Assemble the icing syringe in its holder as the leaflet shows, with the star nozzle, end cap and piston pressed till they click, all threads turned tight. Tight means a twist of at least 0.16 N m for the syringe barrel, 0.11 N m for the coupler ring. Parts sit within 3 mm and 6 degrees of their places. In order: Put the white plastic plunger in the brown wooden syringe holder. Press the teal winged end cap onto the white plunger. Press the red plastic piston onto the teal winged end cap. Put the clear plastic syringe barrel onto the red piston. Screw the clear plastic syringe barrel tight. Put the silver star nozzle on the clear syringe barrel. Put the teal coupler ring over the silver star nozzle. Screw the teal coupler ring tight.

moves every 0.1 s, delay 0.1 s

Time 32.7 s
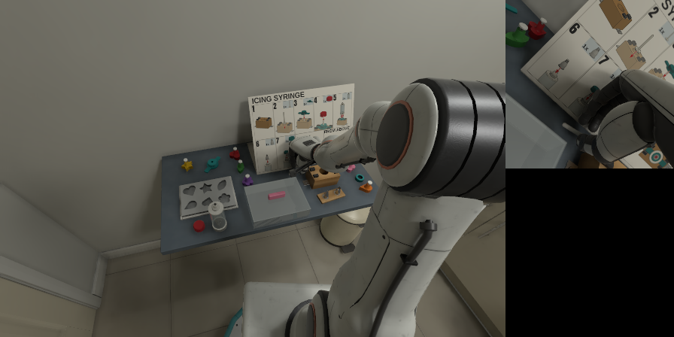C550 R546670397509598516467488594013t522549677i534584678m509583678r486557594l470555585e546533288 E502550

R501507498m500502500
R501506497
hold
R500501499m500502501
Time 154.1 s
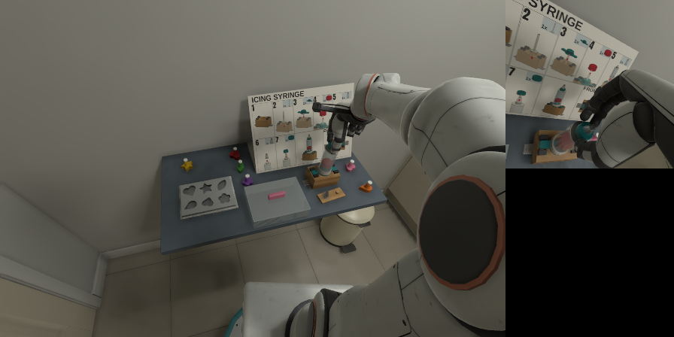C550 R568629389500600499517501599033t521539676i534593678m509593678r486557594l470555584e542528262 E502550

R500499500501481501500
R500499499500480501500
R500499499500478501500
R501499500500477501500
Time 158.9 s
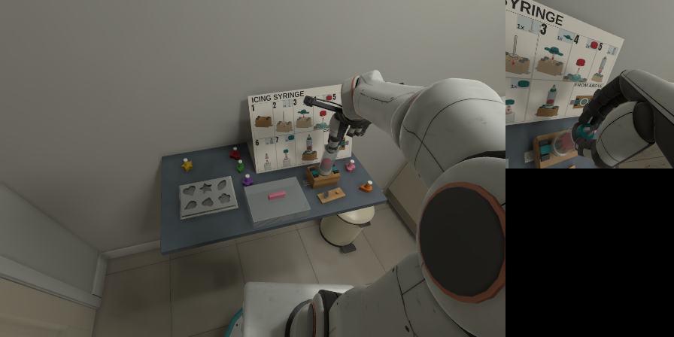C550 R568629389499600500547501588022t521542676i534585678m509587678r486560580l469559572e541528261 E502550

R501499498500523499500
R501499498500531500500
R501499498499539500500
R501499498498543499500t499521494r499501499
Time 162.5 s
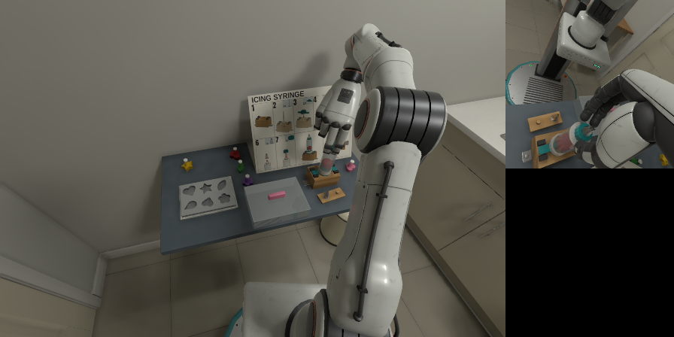C550 R568629388499600501469501405034t521538677i533593678m509594679r486558586l468557578e554553320 E502550

R500500498499450499500r500500503l502498504
R500499498499448498500t500501500l502498504
R501499499500449498500r499500503l501500503
R501498499500449499500r499500503l500500502
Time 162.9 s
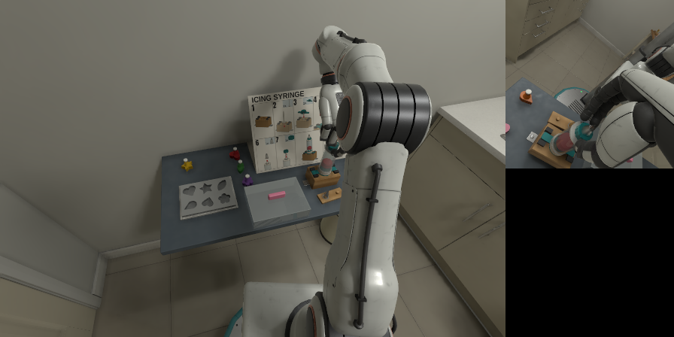C550 R568629388499600500535501406033t521539677i533593678m509593678r486558589l470554582e546549316 E502550

R501498499500449499500r500500503l500501502
R500498499500448498500r500499502
R500498499501449498500r500499502
R500498500501450499500
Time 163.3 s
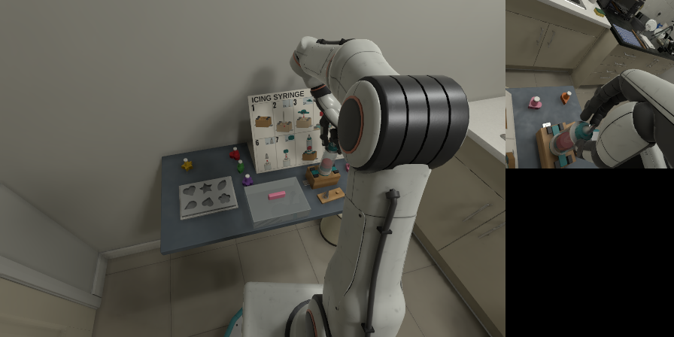C550 R568629388499600499591501458033t521539677i533593678m509593678r486558593l470555584e540538301 E502550

R500498500501450500500
R500499499501450500500
R501498498501452499500
R500498499501455499500
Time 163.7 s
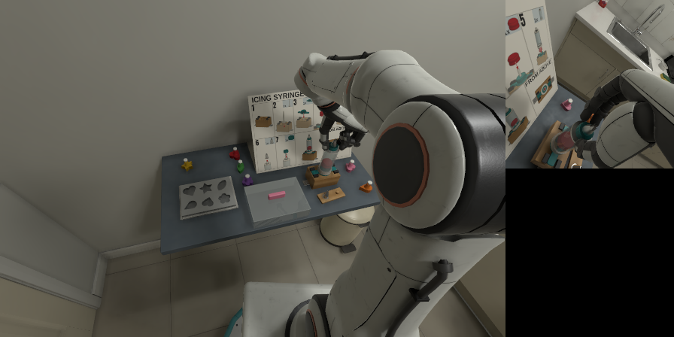C550 R568629389499600498595502532033t521539677i533593678m509593678r486557594l470555584e541531279 E502550

R500499499502458500500
R501499499502465500500
R501498499502474500500
R500498499501478501500
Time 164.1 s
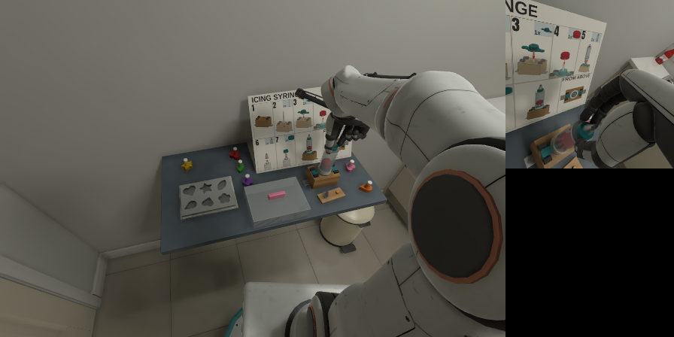C550 R568629389500600498558501581033t521539677i533593678m509593678r486557594l470555584e542528263 E502550

R501499499501479501500
R501499499501479500500
R501499499501480500500
R501499500501481500500
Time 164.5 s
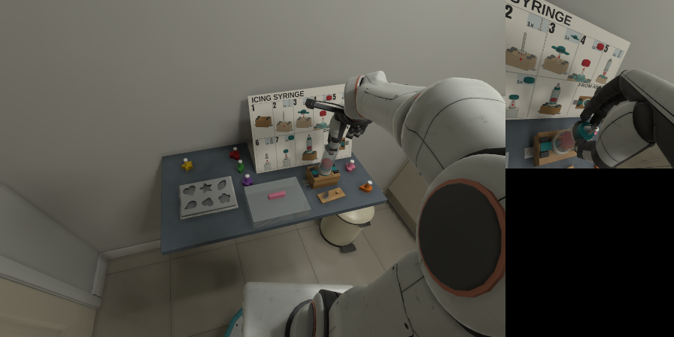C550 R568629389500600499530501595033t521539677i533593678m509593678r486557594l470555584e542528262 E502550

R501499500501481501500
R501499499501481501500
R501499499500481500500
R501499500500479500500
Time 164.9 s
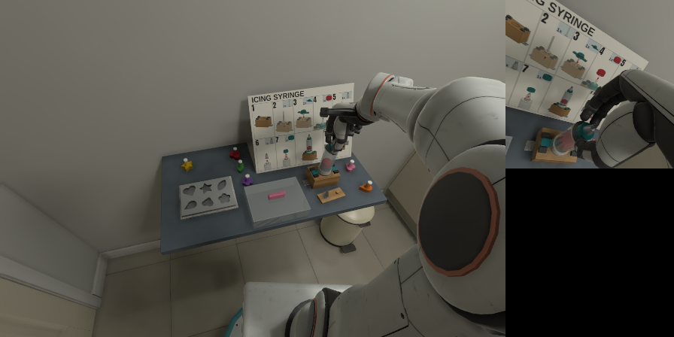C550 R568629389500600499505501600033t521539677i533593678m509593678r486557594l470555584e542528263 E502550

R501500500500477501500
R501500499500476501500
R500499499501476501500
R500499500500472501500
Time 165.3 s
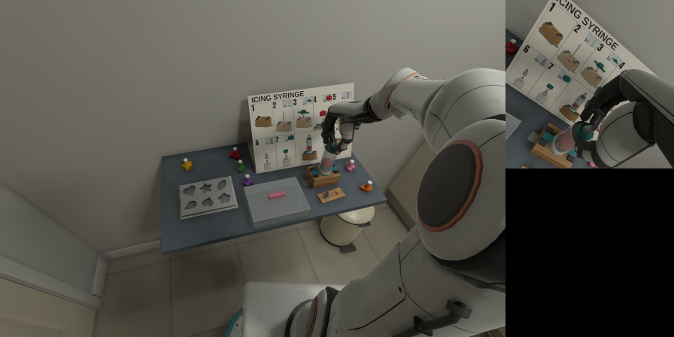C550 R568629389501600499470501595033t521539677i533593678m509593678r486557594l470555584e545529268 E502550

R500500500499467501500
R501501499499463501500
R501500499500458501500
R501500499499455501500
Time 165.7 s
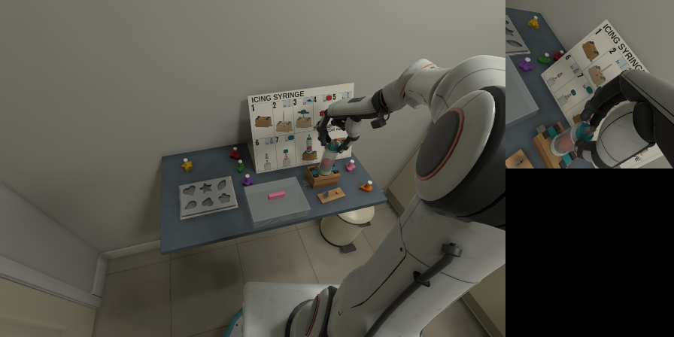C550 R567629389501600500426500568033t521539677i533593678m509593678r486557594l470555584e551531280 E502550

R501501499498462501500
R500501499498471501500
R500500499499483500500
hold
